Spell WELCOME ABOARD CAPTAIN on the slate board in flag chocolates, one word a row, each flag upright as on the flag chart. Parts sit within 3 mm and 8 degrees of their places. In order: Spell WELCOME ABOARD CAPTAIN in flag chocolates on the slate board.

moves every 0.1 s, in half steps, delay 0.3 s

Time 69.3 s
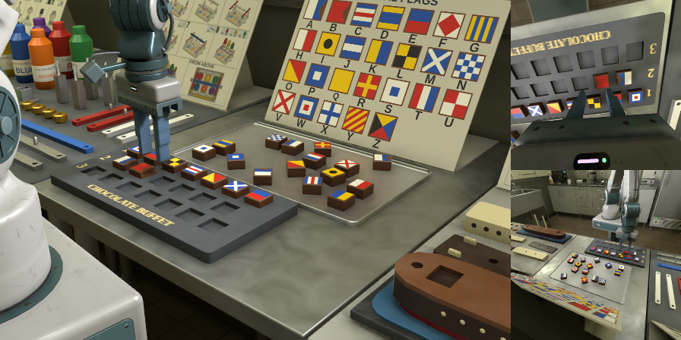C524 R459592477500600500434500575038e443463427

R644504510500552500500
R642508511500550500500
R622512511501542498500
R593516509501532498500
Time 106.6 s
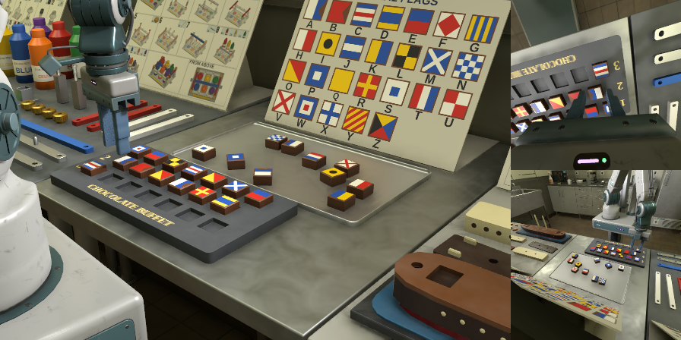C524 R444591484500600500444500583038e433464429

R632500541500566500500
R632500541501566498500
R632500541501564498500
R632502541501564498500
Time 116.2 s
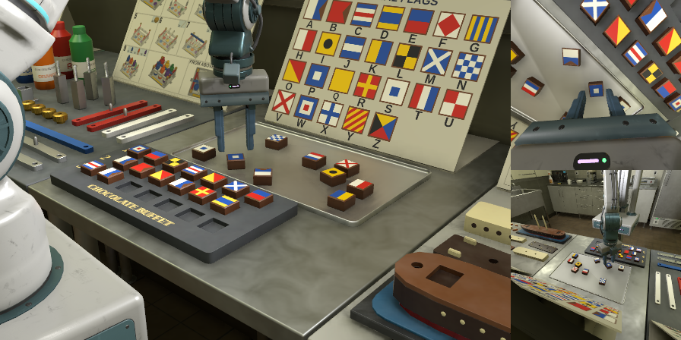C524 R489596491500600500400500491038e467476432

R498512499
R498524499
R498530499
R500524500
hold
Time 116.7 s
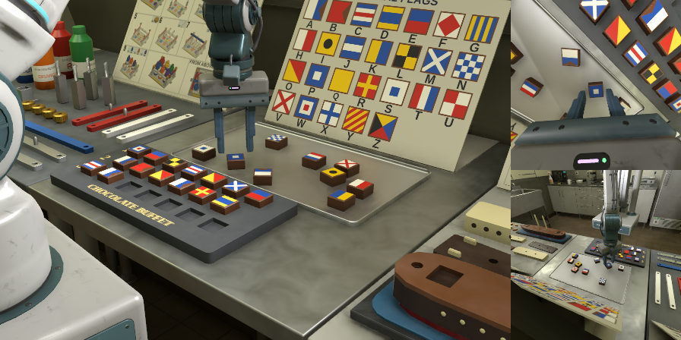C524 R489597491500600500400500491038e468476432

R501504498
hold
R500500500500500500462
hold
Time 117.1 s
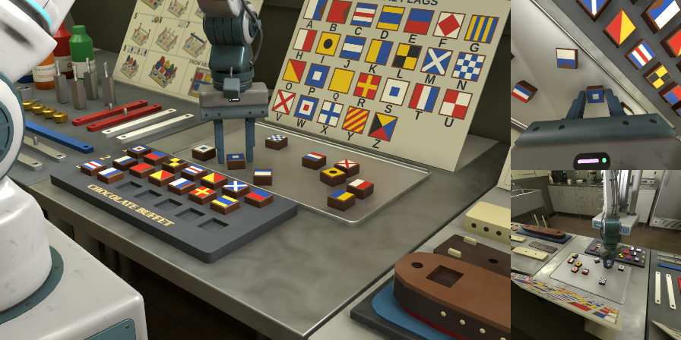C524 R489601491500600500400500491038e468479434

hold
hold
hold
hold
R500486500
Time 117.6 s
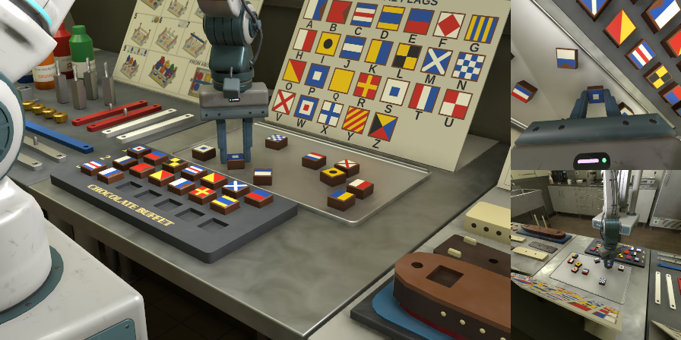C524 R489601491500600500400500491029e468479434

R500470500
R497454498500502500500
R490450493500506500500
R465454476500522500500
R437464458500538500500
R404480438500554500500
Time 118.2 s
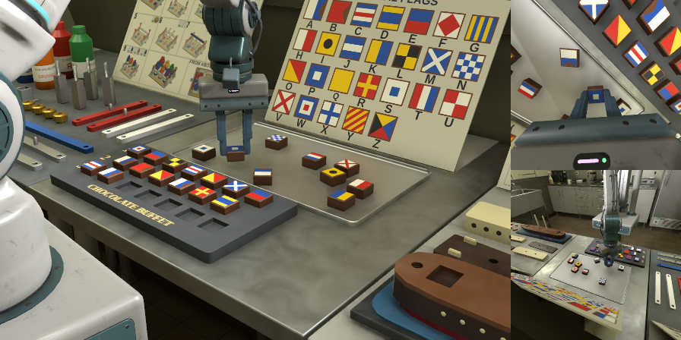C524 R489596491500600500400500491029e467476432

R386494425499566502500
R378502419499572502500
R381506421499570502500
R399510432500560500500
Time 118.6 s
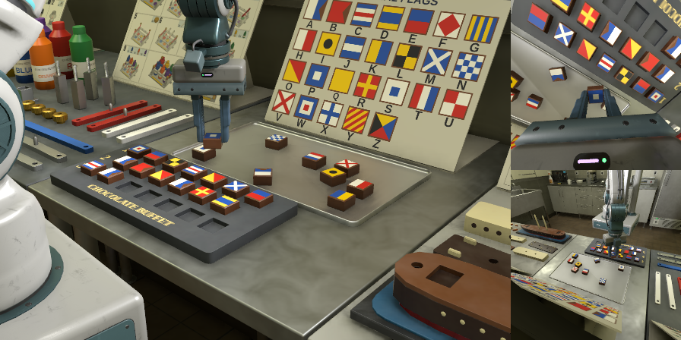C524 R477589484500600501401500515029e457467426

R422516447500546500500
R456516469499528502500
R481516488
R497510498
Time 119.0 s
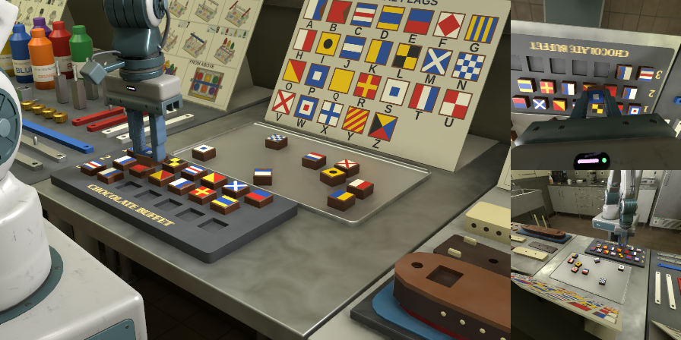C524 R454590468500600500419500558029e442459421

R500506500500500500500
hold
hold
R500500500
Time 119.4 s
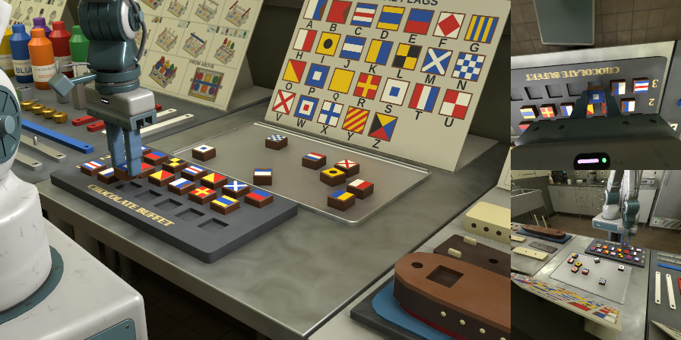C524 R448593464500600499427500568029e438459421

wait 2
R500508500
R498518499500498500500
R498526499
R501524498
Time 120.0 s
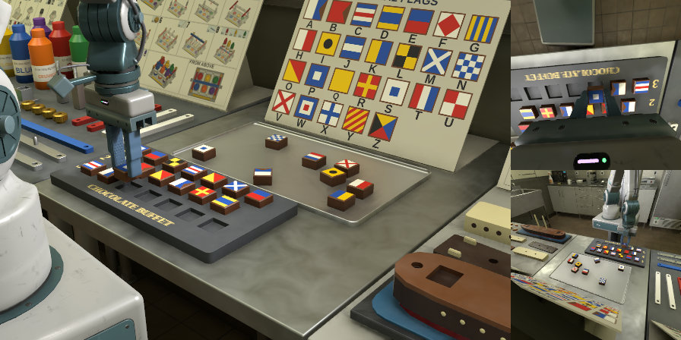C524 R448594464500600500427500568029e438459421

R500518500
R500512500
hold
hold
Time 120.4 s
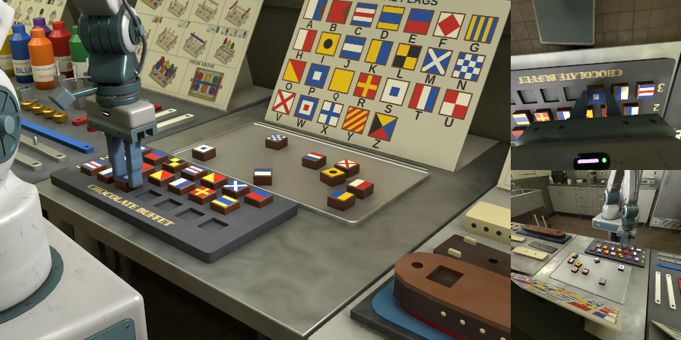C524 R448598464500600500426500568029e439461425

R500502500500500500510
R500502500500500500509
hold
hold
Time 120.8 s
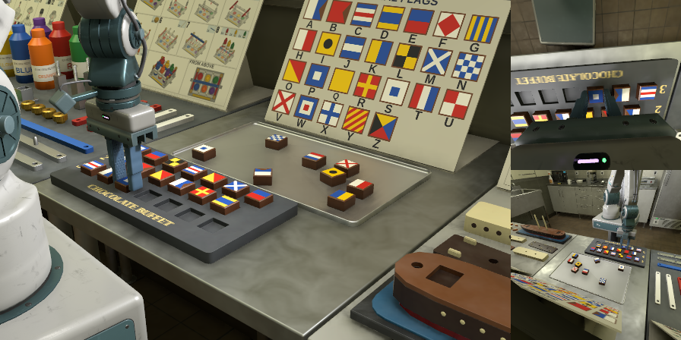C524 R448599464500600500426500568029e439462426

R500496500
R500490500
R502480501
R504472501
R510468503
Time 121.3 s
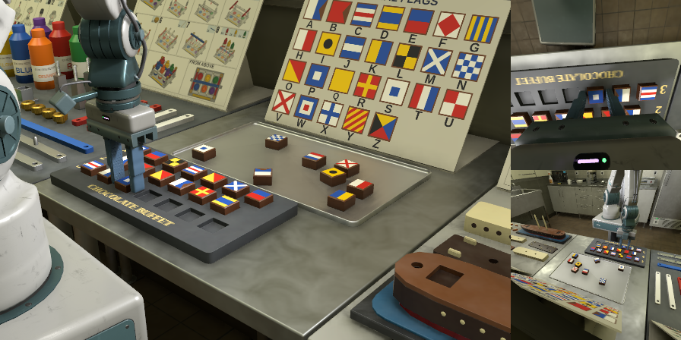C524 R448599464500600500426500568038e439462426

R534472511
R562478521
R592488531
R608496539500498500500
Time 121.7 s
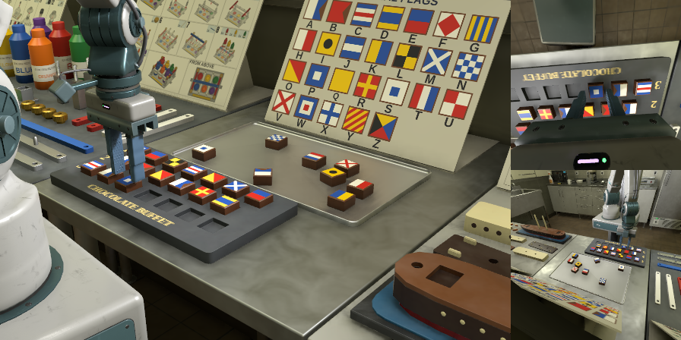C524 R449594464500600500426500568038e439459422

R617500540
R617500540
R617500540501498498500
R617500540
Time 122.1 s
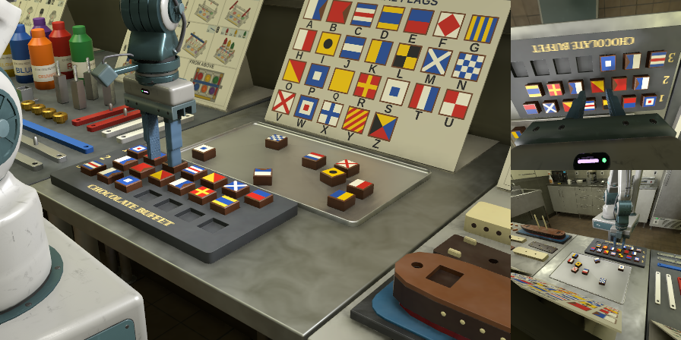C524 R465591470500600500426500567038e447461423

R619502541500498500500
R617502540500498500500
R617504540
R613506539
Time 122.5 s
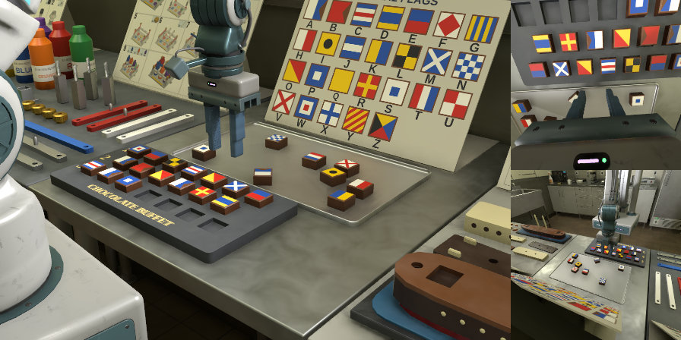C524 R489591478500600500425500566038e459468427

R596512535501498498500
R575516526
R544516515
R518514506
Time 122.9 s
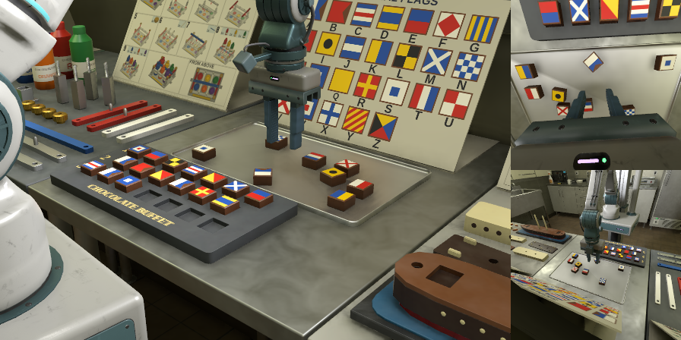C524 R512592486499600500425500566038e472478431

R503510502
R499506502
hold
hold
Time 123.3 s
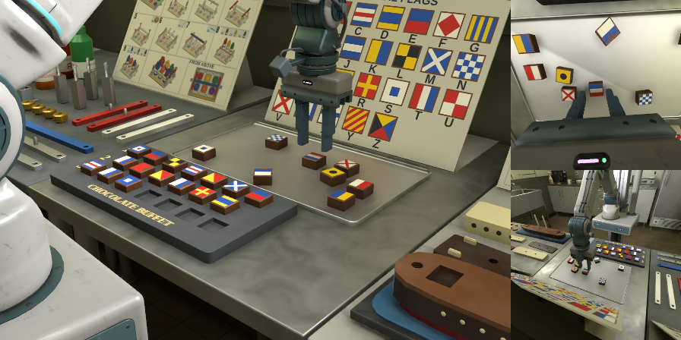C524 R523595490500600500424500565038e478486434

hold
R500512500
R500524500
R500528500
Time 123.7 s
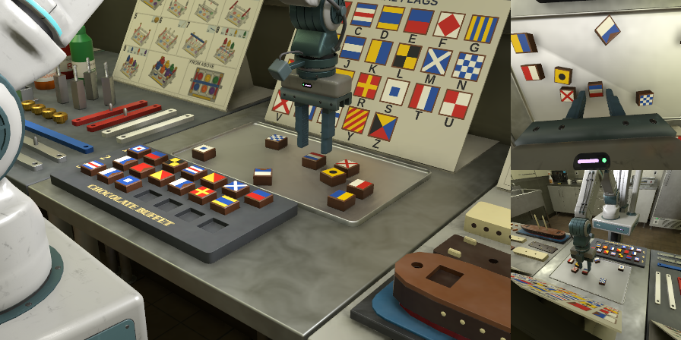C524 R523596490500600500424500565038e478486434

R500522500
R498514499
hold
R500500500
